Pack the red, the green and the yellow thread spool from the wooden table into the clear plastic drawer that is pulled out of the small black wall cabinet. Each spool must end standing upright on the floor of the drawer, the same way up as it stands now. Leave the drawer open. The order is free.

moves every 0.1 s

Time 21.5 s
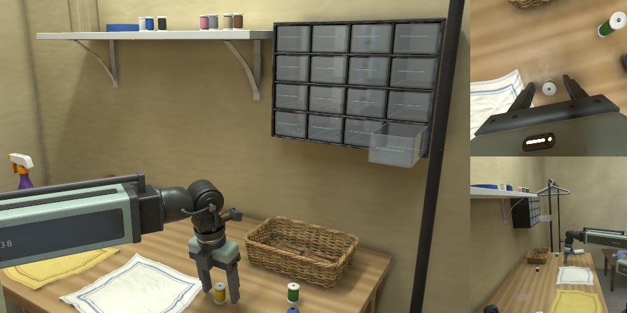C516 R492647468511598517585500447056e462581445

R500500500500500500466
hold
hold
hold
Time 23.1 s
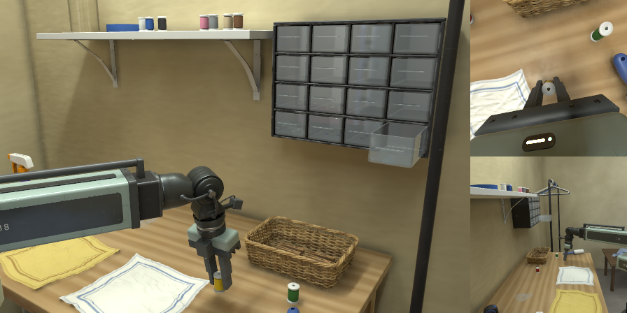C516 R492639468511598517585500447027e462574445

R500499500
R500496500
R500493500e501493500
R500490500e501490500
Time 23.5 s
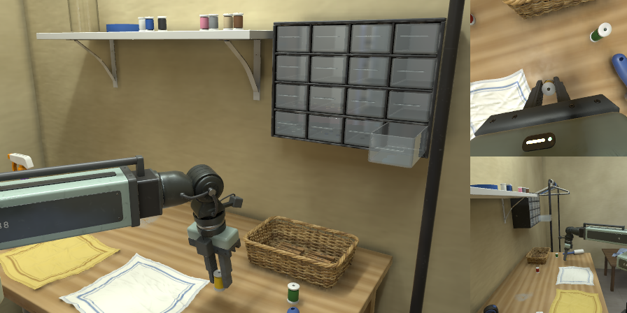C516 R492638468511598517585500447027e462572445

R500487500e501487500
R500484500e501484500
R500480500e501481499
R500477500e500479499
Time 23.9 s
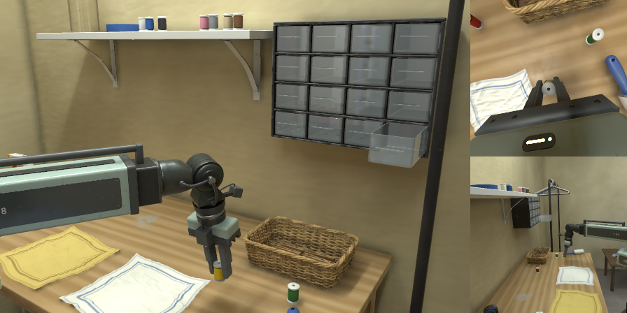C516 R492631468511598517585500447027e462565445

R500474500e500478498
R500472500e499479497
R500471500e499479498
R500473500e500479499
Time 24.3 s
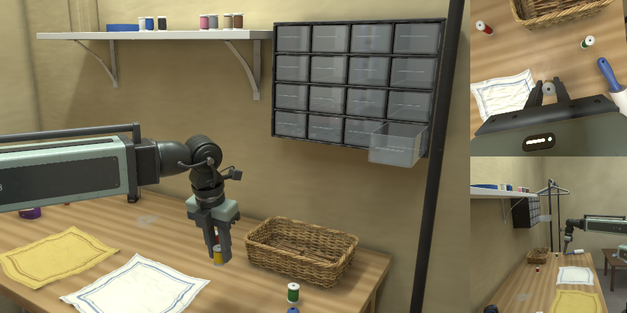C516 R492620468512598519585500447027e462555444

R500473500e501479500
R500472500e500479499
R500472500e500479499
R500473500e501479500
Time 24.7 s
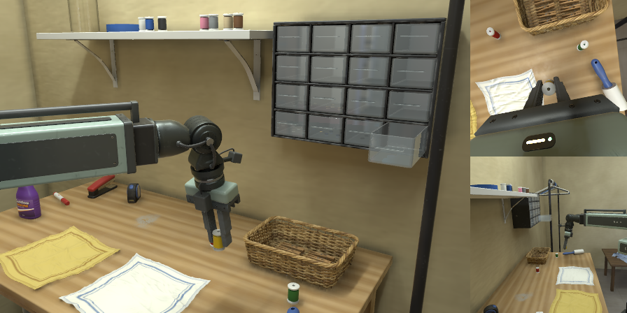C516 R492610468512598519585500447027e462545444

R500473501e501479500
R500473501e500479500
R500473500e500479499
R500472500e500479498
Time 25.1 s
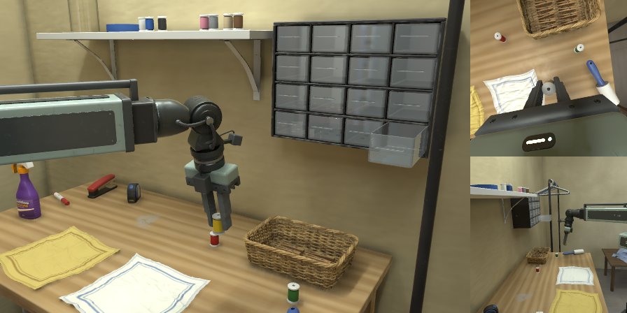C516 R492600468512598518585500447027e462535444

R500472500e500479498
R500472500e500479499
R500473500e501479499
R500473500e501479499
